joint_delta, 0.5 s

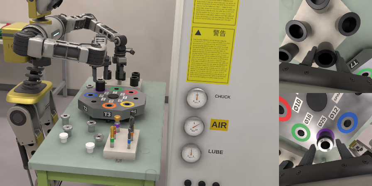R joints 80 -10 -91 91 -99 91 -37, 303 135 150, 0 0 -100, -68 -73 0, 59. L joints 78 76 -95 112 -99 76 -118, 375 356 104, 0 0 -100, 43 -90 0, 51. Torso joints 471. Base. Camera 668 -1637 767, -8 93 -36, 99 10 5

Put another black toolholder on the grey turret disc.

R492633539691523523539500 L555469548550545594571490 T501 B500500500
